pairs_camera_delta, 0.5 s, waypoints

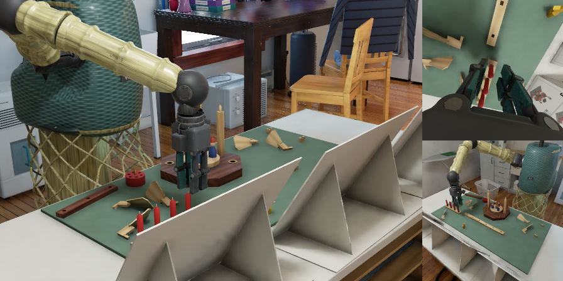R -45 99 1447, 1 94 34, 72 23 -66, 30. Base. Camera 702, -2 -94 -34

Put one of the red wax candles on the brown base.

position x=+1 y=+42 z=+15 rotation rx=+0.0 ry=-0.2 rz=-0.3 | base forward=+0 left=+0 turn_left=+0.0
